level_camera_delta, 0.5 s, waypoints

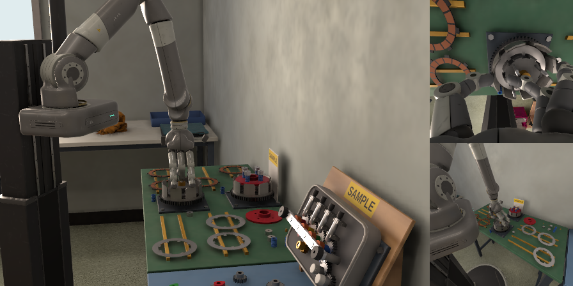R -123 513 1734, 2 100 -4, 13 -5 -99, 24, tips 0 -27 157, 30 114 165, 0 21 160, -30 115 165. Base. Camera 594, 0 22 98, 100 1 0

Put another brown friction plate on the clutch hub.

R500463502504498501511t500494500i500506496m500510500r500503498 B500500500
